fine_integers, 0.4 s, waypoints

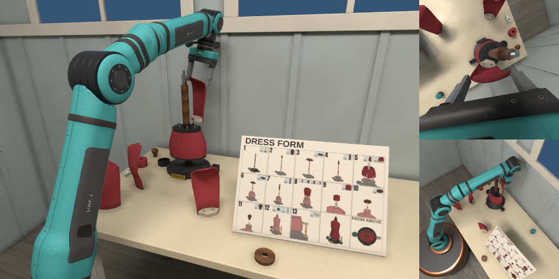R 695 -392 394, -3 23 -97, 65 74 16, 86. Base. Camera -418 -327 582, 92 -9 -37, -10 -99 -2
69490,-39229,39385,-10412,-28275,-3169,8574,0,0,0

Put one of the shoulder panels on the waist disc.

69528,-39132,39072,-10435,-28253,-3190,7638,2,-19,2
